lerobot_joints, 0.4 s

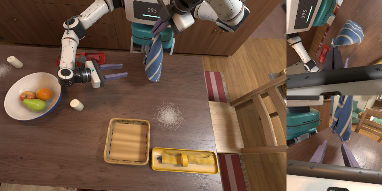R joints 85 28 -81 50 150 -107 -95, 471 -93 186, -57 72 -38, 78 62 1, 50. L joints 115 19 -69 63 134 -115 -151, 395 49 385, -33 -37 -87, 56 66 -50, 3. Torso joints 232. Base. Camera 854 82 754, -42 -7 -90, -19 98 2
{"right_j1.pos": 85.2, "right_j2.pos": 28.2, "right_j3.pos": -81.2, "right_j4.pos": 49.9, "right_j5.pos": 149.7, "right_j6.pos": -106.7, "right_j7.pos": -95.2, "right_grip.pos": 39, "left_j1.pos": 115.4, "left_j2.pos": 19.1, "left_j3.pos": -69.4, "left_j4.pos": 63.4, "left_j5.pos": 134.1, "left_j6.pos": -115.2, "left_j7.pos": -151.2, "left_grip.pos": 2, "t1.pos": 232.4, "forward.pos": 0.0, "left.pos": 0.0, "turn_left.pos": 0.0}

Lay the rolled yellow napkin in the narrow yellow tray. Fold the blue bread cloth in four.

{"right_j1.pos": 85.3, "right_j2.pos": 27.1, "right_j3.pos": -81.3, "right_j4.pos": 48.5, "right_j5.pos": 149.8, "right_j6.pos": -108.0, "right_j7.pos": -95.5, "right_grip.pos": 39, "left_j1.pos": 115.9, "left_j2.pos": 19.1, "left_j3.pos": -70.3, "left_j4.pos": 63.2, "left_j5.pos": 135.1, "left_j6.pos": -115.1, "left_j7.pos": -152.8, "left_grip.pos": 5, "t1.pos": 231.5, "forward.pos": -0.1, "left.pos": 0.0, "turn_left.pos": 0.0}
